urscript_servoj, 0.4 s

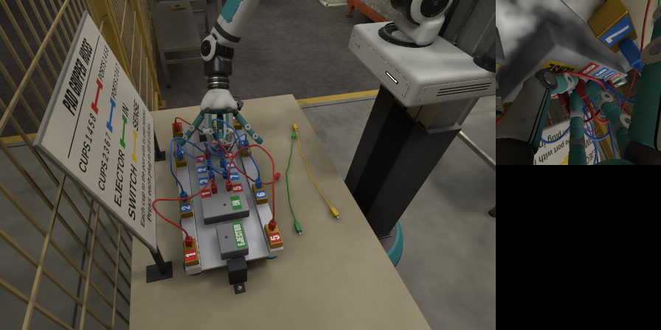R joints 5 47 103 64 48 -139, 610 116 115, 12 66 -74, 12 73 67, 14, tips 0 -14 147, 111 -36 131, 11 11 147, -11 11 147, -110 -35 132. Torso joints 806. Base. Camera 675 710 668, -16 -67 -73, -97 22 1
servoj([0.0957, 0.8286, 1.7925, 1.1243, 0.8354, -2.4209])
rq_move(232)
set_thumb([0.000, -0.014, 0.147])
set_index([0.111, -0.036, 0.131])
set_middle([0.011, 0.011, 0.147])
set_ring([-0.011, 0.011, 0.147])
set_little([-0.110, -0.035, 0.132])
set_torso([0.806])
set_base([0.000, 0.000, 0.0000])

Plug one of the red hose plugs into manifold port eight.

servoj([0.0910, 0.8409, 1.7932, 1.1321, 0.8226, -2.4290])
rq_move(218)
set_thumb([0.000, -0.014, 0.146])
set_index([0.114, -0.037, 0.128])
set_middle([-0.027, 0.004, 0.124])
set_ring([0.027, 0.004, 0.125])
set_little([-0.114, -0.036, 0.128])
set_base([0.000, 0.000, 0.0001])
